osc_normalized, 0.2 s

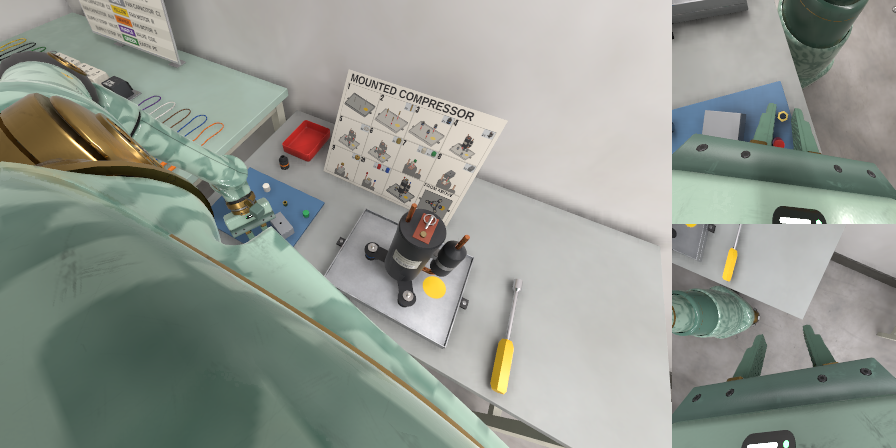R 340 -499 315, 20 26 -95, 77 -64 -1, 52. L 185 395 31, -13 -52 -84, -97 24 0, 23. Base. Head 44 59. Camera 93 47 665, 37 36 -86, 69 -72 0

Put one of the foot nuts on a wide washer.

[0.000, 0.000, 0.000, 0.000, 0.000, 0.000, 0.05, 0.001, 0.000, -0.007, 0.000, 0.000, 0.000, 0.58, 0.000, 0.000, 0.000, 0.000, 0.000]
